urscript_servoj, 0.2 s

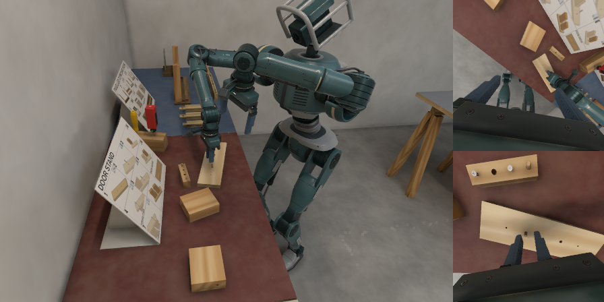R joints 102 29 -125 104 -87 60 -95, 431 -128 69, 1 0 -100, -25 -97 0, 24. L joints 120 26 -99 78 -58 93 -125, 490 90 377, -3 -18 -98, 4 -98 17, 110. Torso joints 387. Base. Camera 1023 692 822, -52 -63 -58, -78 62 3
servoj([1.7725, 0.5146, -2.1730, 1.8183, -1.5185, 1.0414, -1.6510]) # right
rq_move(199) # right
servoj([2.0861, 0.4563, -1.7194, 1.3656, -1.0054, 1.6214, -2.1799]) # left
rq_move(0) # left
set_torso([0.387])
set_base([0.000, 0.000, 0.0000])

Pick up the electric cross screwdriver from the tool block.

servoj([1.8466, 0.6059, -2.1675, 1.8161, -1.4408, 1.1013, -1.7170]) # right
rq_move(107) # right
servoj([1.9933, 0.4602, -1.6528, 1.2689, -0.9289, 1.5112, -2.1830]) # left
set_torso([0.388])
set_base([0.000, 0.000, -0.0001])
